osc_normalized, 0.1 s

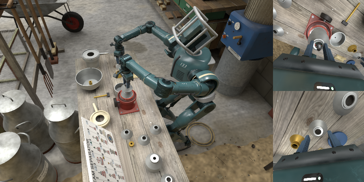R 450 -463 788, 0 0 -100, -62 -79 0, 60. L 486 3 943, 1 0 -100, 26 -97 1, 32. Base. Camera 654 885 1854, -18 -65 -74, -97 25 1

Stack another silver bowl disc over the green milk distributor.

[0.000, 0.000, 0.000, 0.000, 0.000, 0.000, -0.10, -0.001, -0.002, -0.064, 0.000, 0.000, 0.000, 0.57, 0.000, 0.000, 0.000]
